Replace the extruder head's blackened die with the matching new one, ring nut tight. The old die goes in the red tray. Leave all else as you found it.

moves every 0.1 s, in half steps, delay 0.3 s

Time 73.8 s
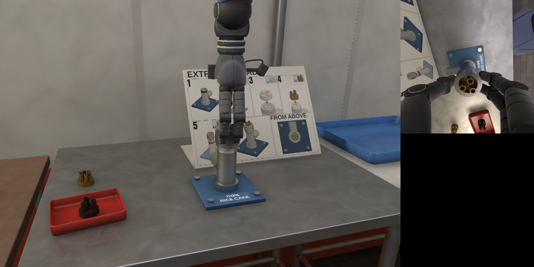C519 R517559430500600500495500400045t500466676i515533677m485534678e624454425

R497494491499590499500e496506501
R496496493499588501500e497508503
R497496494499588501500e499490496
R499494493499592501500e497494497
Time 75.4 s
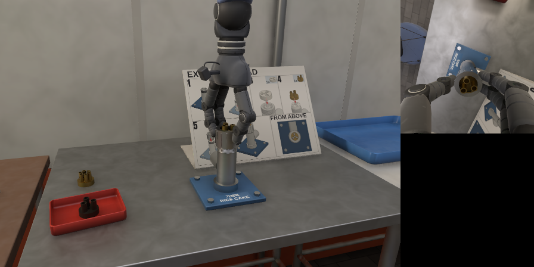C519 R517559429500600500445500584045t500466676i515533677m485534678e624458427

R499492496500488500500t500499500i500501500m500501500e498480489
R499494496500486500500t500498500i500502500m500502500e499486493
R497496497501476501500t500497500i500503500m500503500e500504503
R499500499501462501500t500496500i500503500m500503500
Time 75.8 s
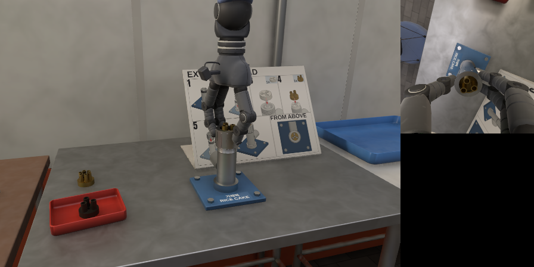C519 R517559429500600500443500582046t500466676i515534678m485535678e624456426

R500500500500438500500t500492500i500506500m500506500
R501498499500414500500e497486491
R500498497500404500500m500503500
R500496497503402500500e495480489
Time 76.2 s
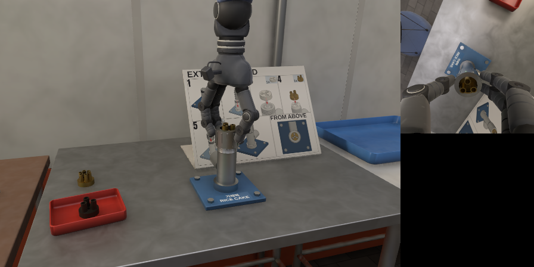C519 R517559429500600500429500570053t500462676i515537678m485538678e624455425

R499496499503402500500
R499496499500402500500e493478487
R500498497500402500500
R499496499500402500500e493476484
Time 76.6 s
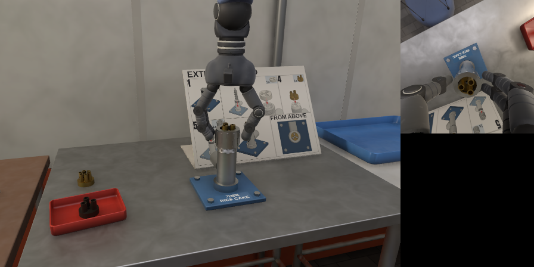C519 R517559429500600500401500510064t500456676i515542678m485542678e624450423

R500498497500402500500
R499496499501402501500
R500496497503402500500e492476483
R500498497503402500500
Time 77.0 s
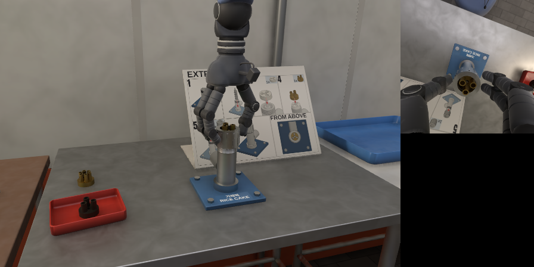C519 R517559429500600499420500440064t500456676i515542678m485542678e623445419

R497496497500402500500e488472478
R499496499500402500500
R497496497501400501500
R499498496501398501500e487474477
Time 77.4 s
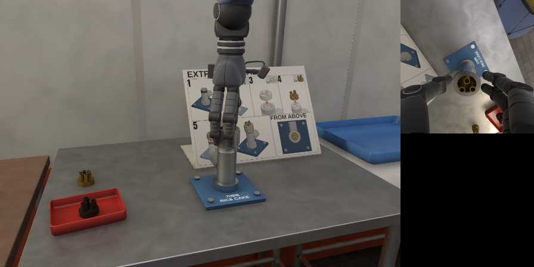C519 R517559429500600500480500402064t500456676i515542678m485542678e622439415

R500496497501396499500
R499494496501398499500
R497496497501398501500e487474477
R500498497500396503500
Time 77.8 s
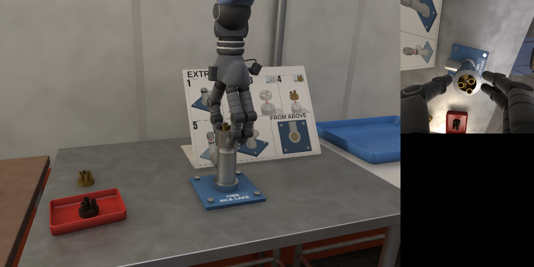C519 R516559429500600500553500415064t500456676i515542678m485542678e619432410

R502498496500398500500
R499498496500398500500e478474468
R497496497501398501500
R499494496501412501500
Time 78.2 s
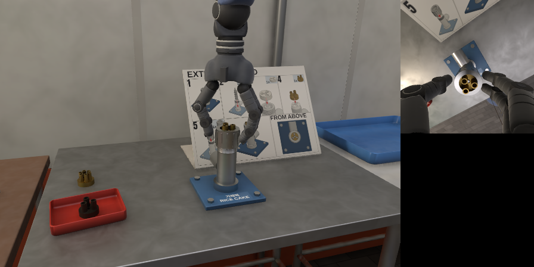C519 R516559429500600500597500476064t500456676i515542678m485542678e617426404

R502496496500452500500
hold
hold
R499498499
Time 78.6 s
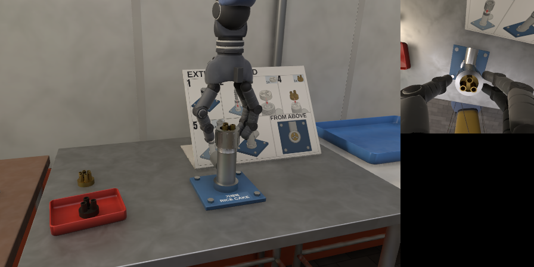C519 R516559429500600500589500546064t500456676i515542678m485542678e613419397

Rt500505500i500495500m500495500
R499496499501504501500e502512511
R500496500501506501500m500495500e505516517
R501498501t500505500i500495500m500495500e502512514
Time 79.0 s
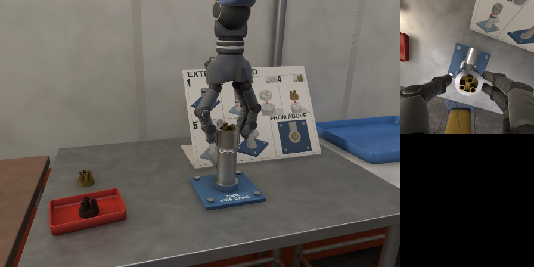C519 R516559429500600499586500551064t500456676i515542678m485542678e612419396

Rt500505500i500495500m500495500e497508508
R500498497500504500500t500505500m500495500
R500496497500516500500t500499500i500500501m500499500
R500498497500538500500t500509498i500494499m500492498
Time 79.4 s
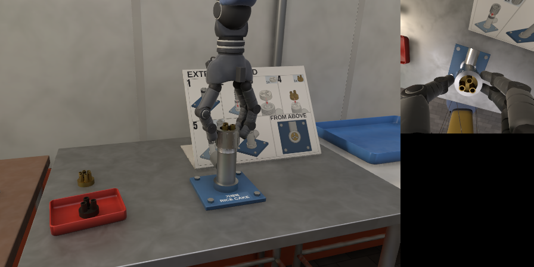C519 R516559429500600500587500549054t500461676i515537678m485537678e614420398

R500498497500562500500t500520494i500485496m500484495
R499498499499584499500t500531489i500477493m500476493
R499498499499596499500i500477493e506532530
R500498497500600500500t500530489i500477493m500476493
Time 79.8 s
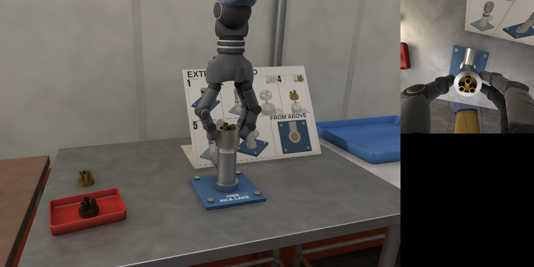C519 R517559429499600500593501536050t500463677i515535678m485535679e615422400

R500496497500600500500
R500496497500600500500e509534530
R500496497499602499500
R500496497499600499500
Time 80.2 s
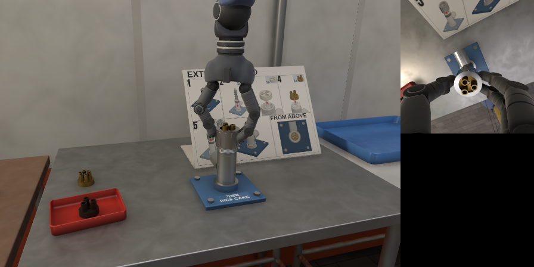C519 R516559430500600500595500469046t500465676i515533678m485534678e618428406

R500498497500600500500e506534527
R500498497500602500500
R499496496500602500500e503534524
R499496496500602500500
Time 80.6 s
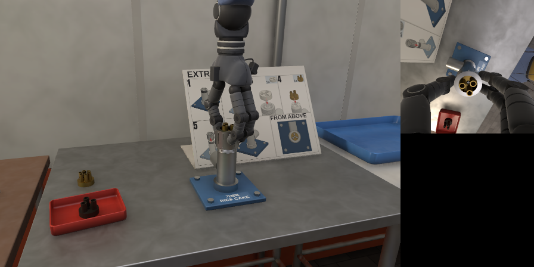C519 R517559430500600500549500413046t500465676i515533678m485534678e621435412

R499498496500602500500e502530520
R499498496497600500500
R499498496497600500500e502532520
R499498496500600500500
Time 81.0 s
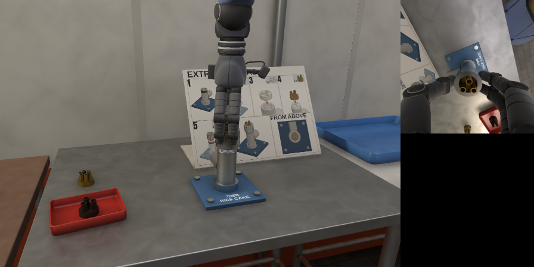C519 R517559430500600501475500403046t500465676i515533678m485534678e623441417

R497498497500598500500
R497498497500596500500e502528517
R497498497500596500500
R497498497499596501500e502526514
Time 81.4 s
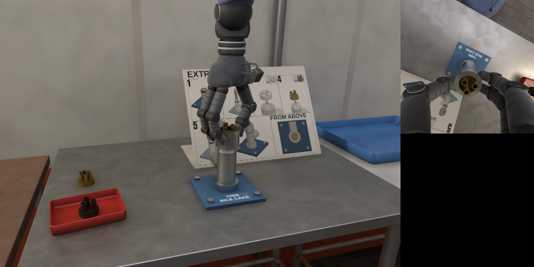C519 R517559429500600500416500446046t500465676i515533678m485534678e624447421

R497498497499596501500
R499498499500596500500
R499498499500596500500e501526513
R499498499500594500500
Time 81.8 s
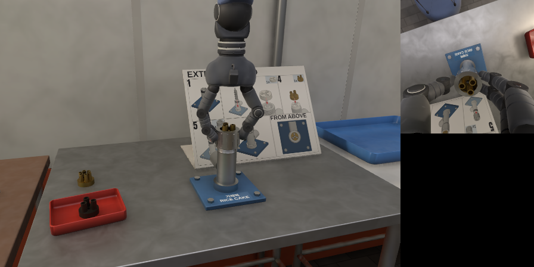C519 R517559429500600500401500515046t500465676i515533678m485534678e624452424

R499498499500564500500
R499498499500526500500
hold
hold
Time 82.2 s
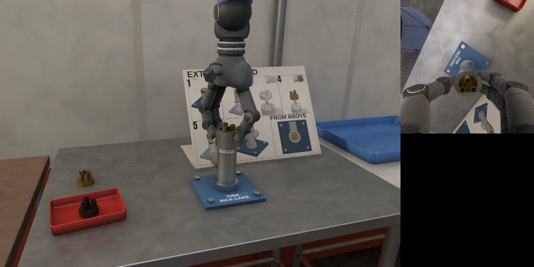C519 R517559429500600500435500576046t500465676i515533678m485534678e624457426

R499494499501496501500t500525492i500480494m500479494e502488496
R499494499501492501500t500511497i500491498m500491498e500480492
R499494499500490500500t500499500i500501500m500501500e499486493
R500494500500486500500t500498500i500502500m500502500
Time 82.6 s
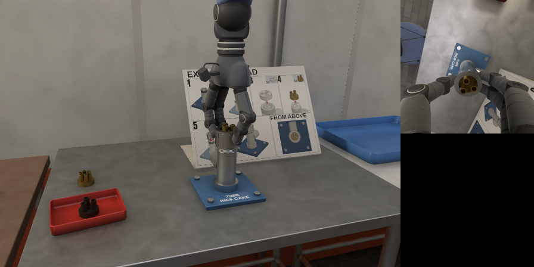C519 R517559429500600500445500583046t500465676i515533678m485534678e624458427

R499496499500476500500t500498500i500503500m500503500
R500498497501462501500t500497500i500504500m500504500
R500500497501436501500t500494500i500507500m500506500e499490496
R501498499500412500500t500494500
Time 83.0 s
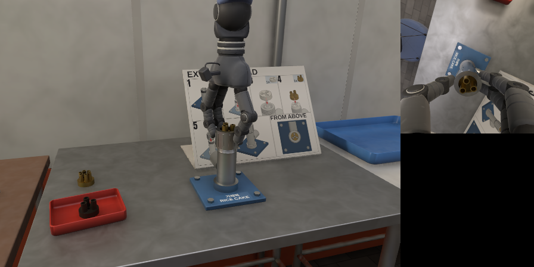C519 R517559429500600500439500579050t500462676i515535678m485535678e624455425

R500498497501404499500m500504500e493480487
R499498499501402499500
R499496499500402500500e495478486
R499498499500400500500
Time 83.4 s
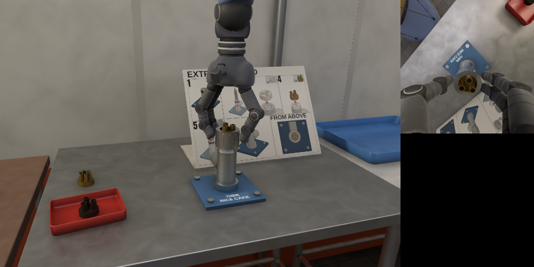C519 R517559429500600500411500545061t500457676i515541678m485540678e624452424

R500496497501400501500
R500496497501400501500e495476486
R500498497500402500500
R497496497501402499500
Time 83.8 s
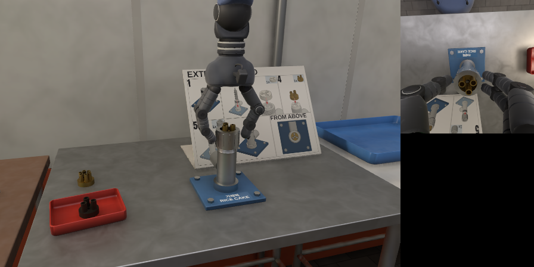C519 R517559430500600500404500473064t500456676i515542678m485542678e623447421

R497498497500400500500e491476481
R499496499501400501500
R500496497501402501500
R500496497501402501500e488474478
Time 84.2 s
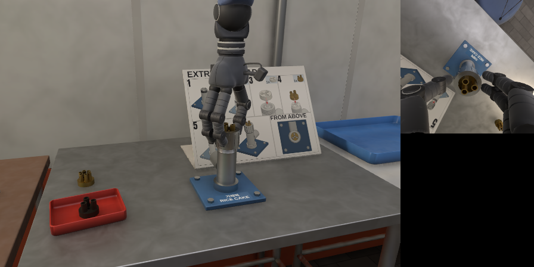C519 R517559429500600500447500415064t500456676i515542678m485542678e622441417

R499496499501400499500
R497496497503400500500
R499498496501400501500e488476478
R499498496500396500500
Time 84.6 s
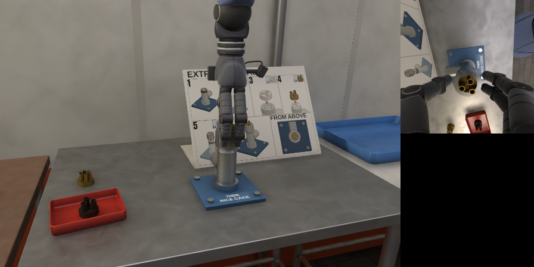C519 R517559430500600500519500402064t500456676i515542678m485542678e620435412

R499496496500396500500
R499496496500398500500e484474471
R500496497501396501500
R500496497501396501500
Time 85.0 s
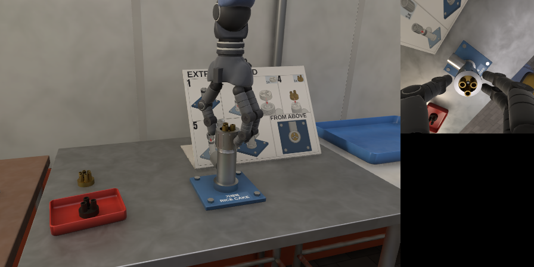C519 R516559429500600500582500442064t500456676i515542678m485542678e617428406

R500496497500398500500e478474468
R499498496500410500500
R499496496501448501500
hold
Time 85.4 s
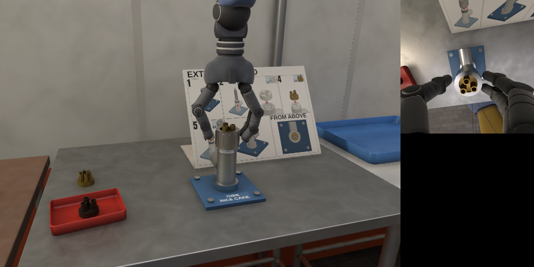C519 R516559429500600500599500516064t500456676i515542678m485542678e614422399

hold
hold
R499498499500504500500t500504500i500495500m500495500
R499498499500506500500e502514517
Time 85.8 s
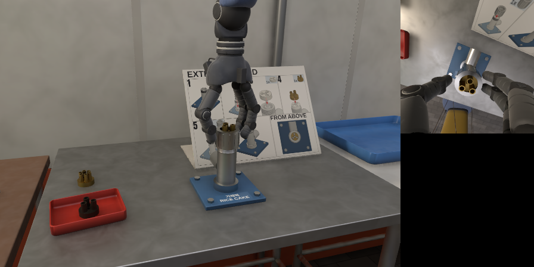C519 R516559429500600500583500556064t500456676i515542678m485542678e612418394

Rt500504500e504514519
Rt500504500i500495500m500495500
R500498497501504499500t500504500i500495500m500495500
R499496496501510499500t500504500m500495500
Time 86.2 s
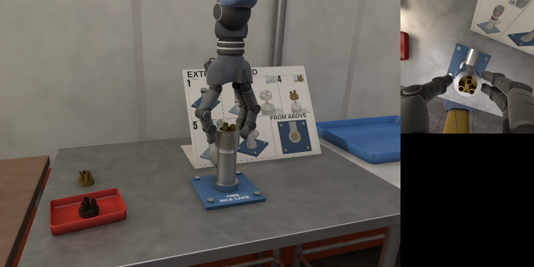C519 R516559429500600500584500554059t500458676i515539678m485539678e612419396

R499496496500530500500t500504500i500495500m500495500
R500498497500556500500t500499501i500499500m500499500
R499498499500580500500t500510498i500491498m500491498
R499498499500594500500t500522494i500484496m500483496
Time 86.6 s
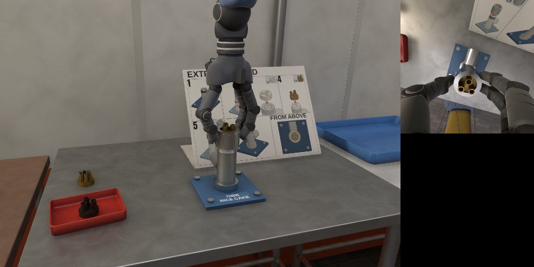C519 R517559429500600500586500550050t500462676i515535678m485535678e612419397

R497498497500600500500t500530489i500477493m500476493e513534534
R500498497500602500500
R500498497500604500500t500529490i500476493m500475493e510534531
R500498497499602501500
